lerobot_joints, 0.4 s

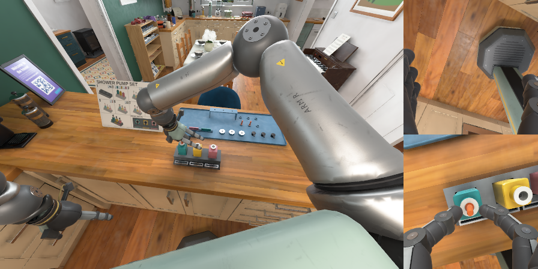R joints 114 -4 -123 90 -68 10 -61, 559 -8 1081, 24 -20 -95, -49 -87 6, 20, tips 0 -19 145, 23 103 129, 0 18 146, -23 103 129. L joints 125 85 -134 143 -82 -6 -123, 299 362 1038, 0 0 -100, 0 -100 0, 126, tips 0 76 145, 23 -74 147, 0 -74 147, -23 -74 147. Torso joints 865. Base. Camera 132 -14 1589, 65 -15 -75, -22 -98 0
{"right_j1.pos": 114.1, "right_j2.pos": -3.6, "right_j3.pos": -122.6, "right_j4.pos": 90.2, "right_j5.pos": -68.3, "right_j6.pos": 10.3, "right_j7.pos": -60.8, "right_grip.pos": 16, "right_thumb_x.pos": 0.0, "right_thumb_y.pos": -19.4, "right_thumb_z.pos": 145.1, "right_index_x.pos": 23.0, "right_index_y.pos": 102.9, "right_index_z.pos": 129.0, "right_middle_x.pos": 0.0, "right_middle_y.pos": 18.0, "right_middle_z.pos": 146.4, "right_ring_x.pos": -23.0, "right_ring_y.pos": 102.6, "right_ring_z.pos": 129.2, "left_j1.pos": 124.9, "left_j2.pos": 85.1, "left_j3.pos": -134.1, "left_j4.pos": 143.2, "left_j5.pos": -82.2, "left_j6.pos": -6.0, "left_j7.pos": -123.4, "left_grip.pos": 100, "left_thumb_x.pos": 0.0, "left_thumb_y.pos": 75.7, "left_thumb_z.pos": 144.9, "left_index_x.pos": 23.0, "left_index_y.pos": -74.1, "left_index_z.pos": 146.5, "left_middle_x.pos": 0.0, "left_middle_y.pos": -74.1, "left_middle_z.pos": 146.5, "left_ring_x.pos": -23.0, "left_ring_y.pos": -74.1, "left_ring_z.pos": 146.5, "t1.pos": 864.7, "forward.pos": 0.0, "left.pos": 0.0, "turn_left.pos": 0.0}

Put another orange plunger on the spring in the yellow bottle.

{"right_j1.pos": 118.0, "right_j2.pos": 0.1, "right_j3.pos": -121.3, "right_j4.pos": 92.5, "right_j5.pos": -69.8, "right_j6.pos": 12.5, "right_j7.pos": -63.0, "right_grip.pos": 16, "right_thumb_x.pos": 0.0, "right_thumb_y.pos": -19.8, "right_thumb_z.pos": 145.2, "right_index_x.pos": 23.0, "right_index_y.pos": 102.9, "right_index_z.pos": 129.1, "right_middle_x.pos": 0.0, "right_middle_y.pos": 17.9, "right_middle_z.pos": 147.0, "right_ring_x.pos": -23.0, "right_ring_y.pos": 101.8, "right_ring_z.pos": 129.7, "left_j1.pos": 124.9, "left_j2.pos": 84.9, "left_j3.pos": -134.1, "left_j4.pos": 143.2, "left_j5.pos": -82.2, "left_j6.pos": -6.0, "left_j7.pos": -123.2, "left_grip.pos": 100, "left_thumb_x.pos": 0.0, "left_thumb_y.pos": 75.8, "left_thumb_z.pos": 144.9, "left_index_x.pos": 23.0, "left_index_y.pos": -74.1, "left_index_z.pos": 146.5, "left_middle_x.pos": 0.0, "left_middle_y.pos": -74.1, "left_middle_z.pos": 146.5, "left_ring_x.pos": -23.0, "left_ring_y.pos": -74.1, "left_ring_z.pos": 146.5, "t1.pos": 864.7, "forward.pos": 0.0, "left.pos": -0.2, "turn_left.pos": 0.0}
